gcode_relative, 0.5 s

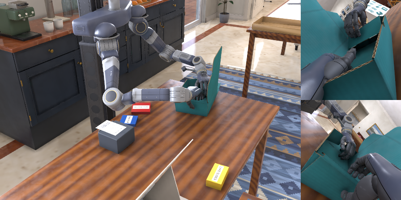R 535 -193 822, 23 42 -88, 5 90 44, 39, tips 15 20 124, 21 75 125, 4 73 125, -13 77 122, -27 71 110. L 541 -2 765, 18 -47 -86, -39 77 -50, 0, tips 60 -93 84, 23 -58 116, 5 -65 122, -12 -57 116, -31 -56 103. Base. Camera 820 -1570 1596, -31 82 -48, 94 34 -3

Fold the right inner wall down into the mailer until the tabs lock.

T1 G91 G1 X-0.7 Y0.0 Z0.5 A3.3 B0.1 C0.0 S44.6
T1 M100 (thumb) -0.3 -4.3 -0.1
T1 M100 (index) 0.0 4.0 0.0
T1 M100 (middle) 0.0 3.7 0.0
T1 M100 (ring) 0.1 3.0 0.1
T1 M100 (little) -0.1 3.1 0.0
